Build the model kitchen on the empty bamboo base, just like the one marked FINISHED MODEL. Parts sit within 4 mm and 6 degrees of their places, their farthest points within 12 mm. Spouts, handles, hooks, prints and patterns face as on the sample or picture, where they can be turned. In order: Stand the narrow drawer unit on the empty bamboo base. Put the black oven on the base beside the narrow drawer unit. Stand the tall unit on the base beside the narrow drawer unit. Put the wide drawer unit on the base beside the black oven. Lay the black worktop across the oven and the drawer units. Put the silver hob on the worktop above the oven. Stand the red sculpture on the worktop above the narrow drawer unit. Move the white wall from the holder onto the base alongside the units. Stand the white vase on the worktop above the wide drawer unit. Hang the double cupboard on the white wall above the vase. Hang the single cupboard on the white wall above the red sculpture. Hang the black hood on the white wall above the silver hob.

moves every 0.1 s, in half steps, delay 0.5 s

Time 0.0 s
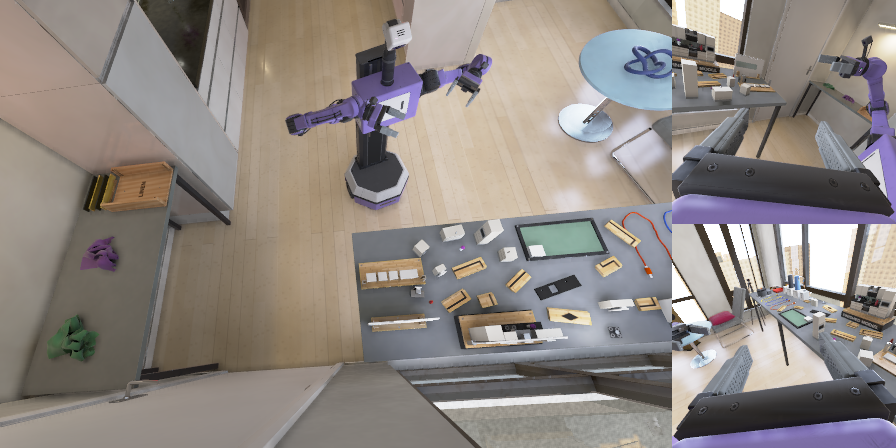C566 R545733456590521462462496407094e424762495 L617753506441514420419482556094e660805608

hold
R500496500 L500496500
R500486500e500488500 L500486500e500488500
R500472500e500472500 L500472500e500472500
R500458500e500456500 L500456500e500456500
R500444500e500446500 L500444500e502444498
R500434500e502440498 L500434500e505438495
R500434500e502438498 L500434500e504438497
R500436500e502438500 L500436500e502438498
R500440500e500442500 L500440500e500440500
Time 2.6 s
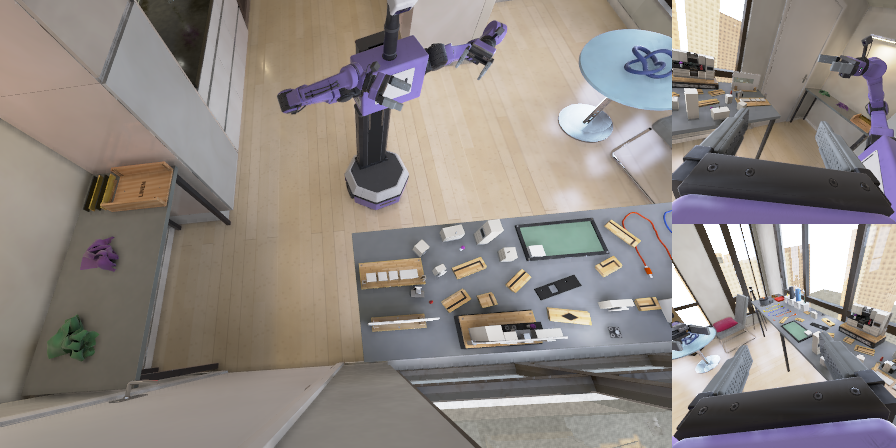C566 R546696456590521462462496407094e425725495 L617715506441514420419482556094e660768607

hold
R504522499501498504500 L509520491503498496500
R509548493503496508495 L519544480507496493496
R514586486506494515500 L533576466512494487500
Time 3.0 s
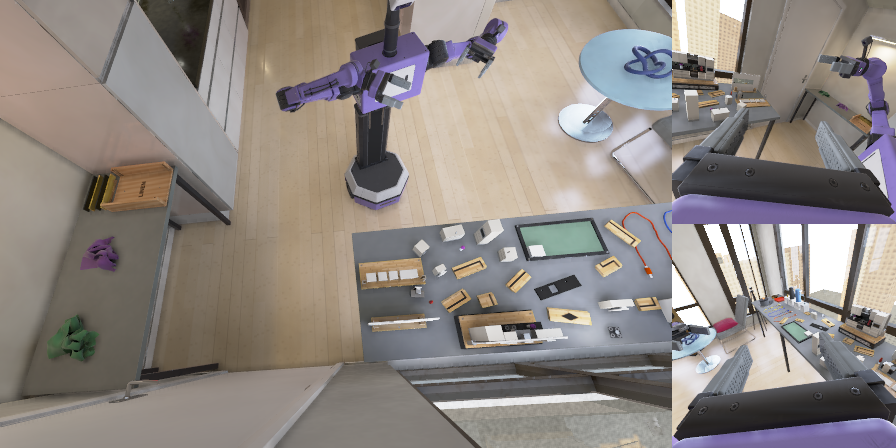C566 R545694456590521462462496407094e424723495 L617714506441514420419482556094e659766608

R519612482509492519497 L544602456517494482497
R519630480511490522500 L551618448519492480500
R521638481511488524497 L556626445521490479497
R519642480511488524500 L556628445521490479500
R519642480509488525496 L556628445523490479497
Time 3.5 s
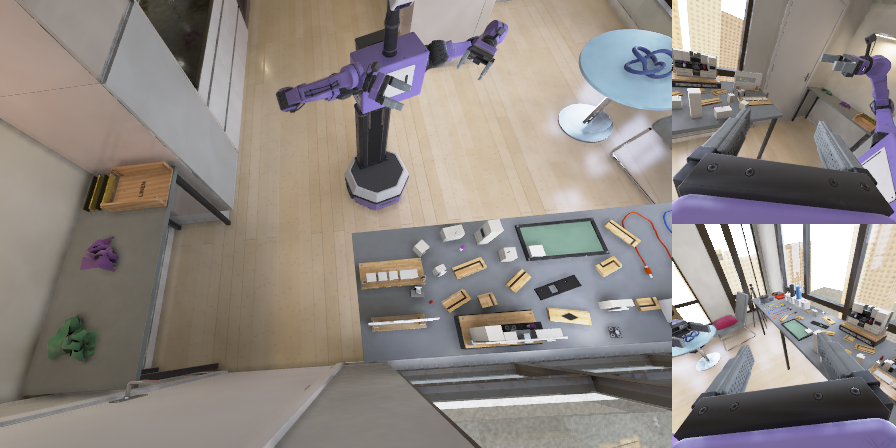C566 R546698456590523464464496407089e424723495 L618717504443517420418483555090e659766608

R519642480509490525500 L558628445523488479500e515464494
R521642479509490525497 L558628445523488479497e520460487
R519642478509490525500 L558628447523488479500e523458479
R519642478509488525497 L558628447523488479497e528456469
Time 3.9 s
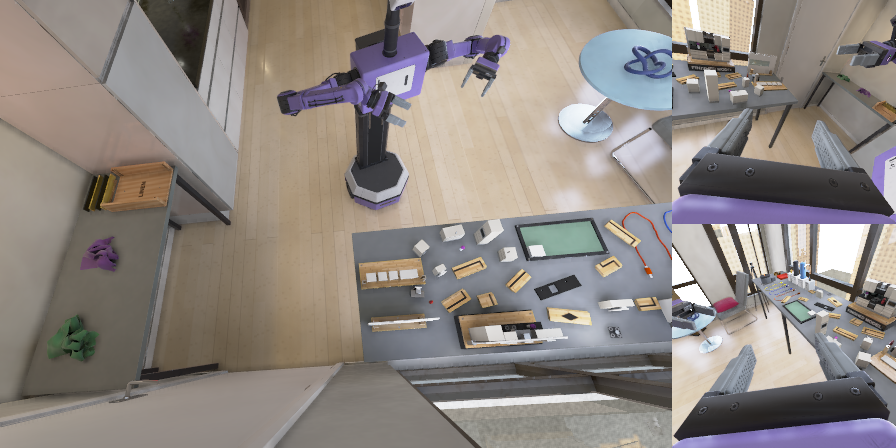C566 R549718452588536470469497405083e425726493 L626736496448530420414486550084e658765610

R517642480508488527500 L558626447525488479500
R519642480508488527497 L558626447525486481497
R519640478506488527500 L558624447525486481500
R517640480507490525497 L558624447524486483500
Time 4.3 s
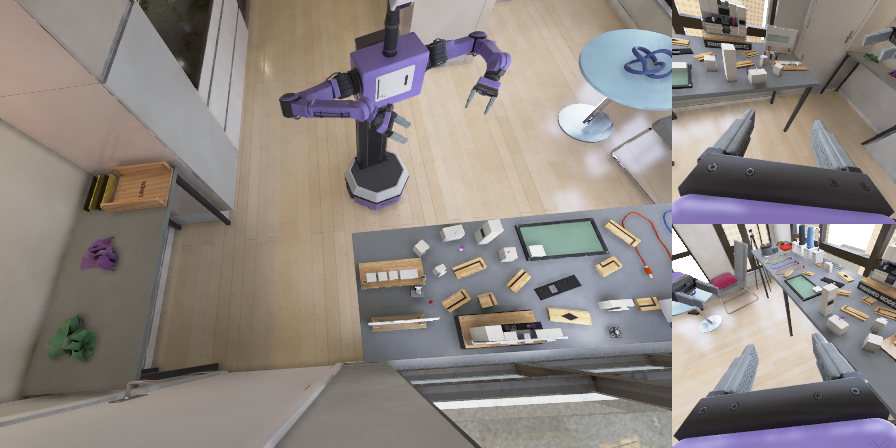C566 R553741449584549477475498403076e427726489 L636756487457545422410490543078e660760610

R515630482505490523500 L555618451522486483500
R512616483503490521500 L548606456520488485497
R510588487502492516500 L537580467516490488500
R507560493502496512500 L526554475511494491500
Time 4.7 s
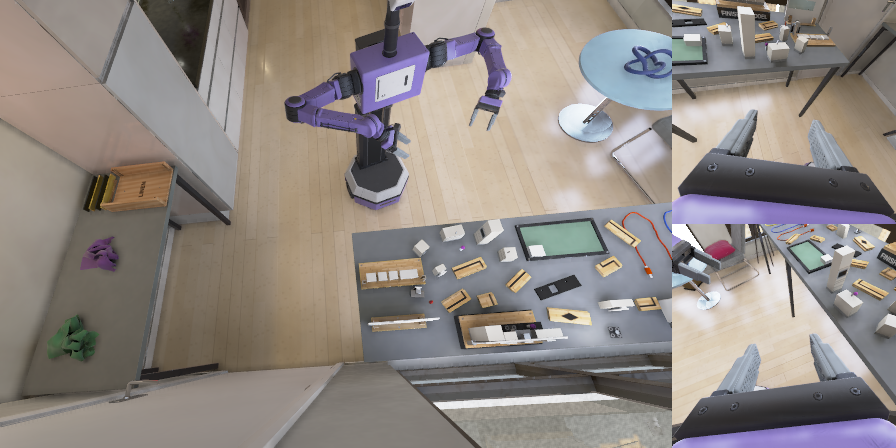C566 R556764446577562485482499402070e433726483 L645776479468560427407495537072e665753604

R504534497 L516530486507496495500
R502518498 L509516493
R500508500500500502500 L504506497502498498500
hold
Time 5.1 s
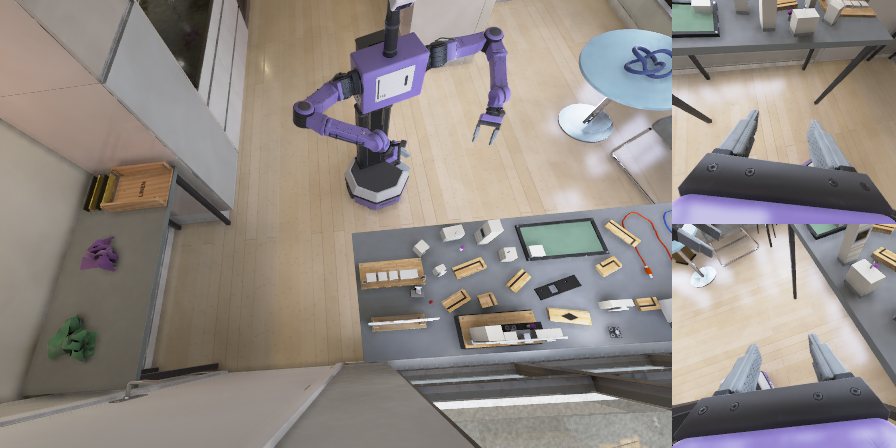C566 R558784442570571492488500401067e442726475 L653795471478571433405498530069e670747593

hold
hold
hold
B500500501
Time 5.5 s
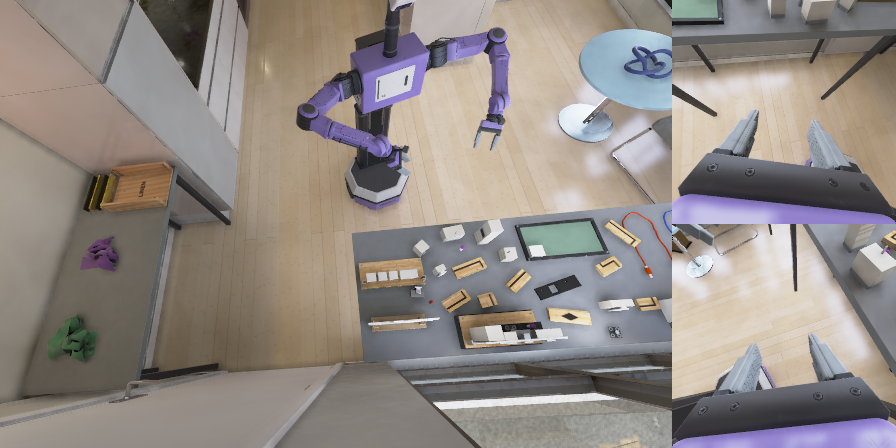C566 R559791442567574493489500401067e446727472 L656801469481574435404500528069e671744587

B500500510
B500500526
R502500500500498500500 L502500502 B500500545
B500500558
R506500503 L505502505 B500500565
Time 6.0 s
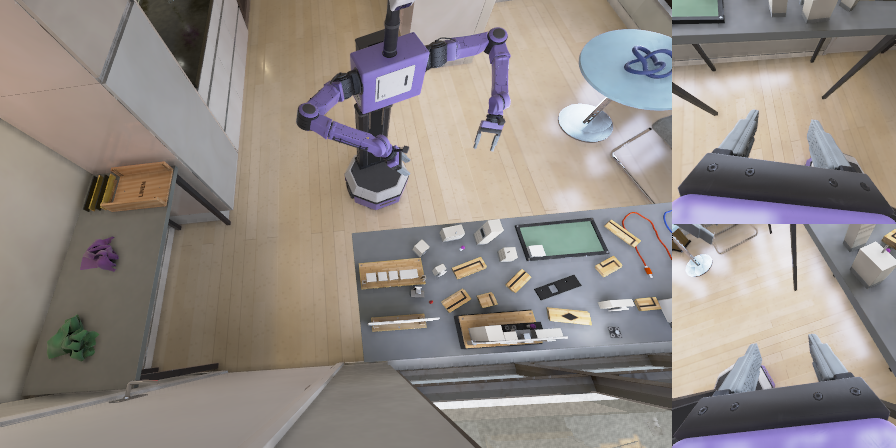C566 R559791442566574493489500401067e446727472 L656801469482575436404500527069e672744586

B500500565
L500500502 B500500558
B500500545
L496498497 B500500528
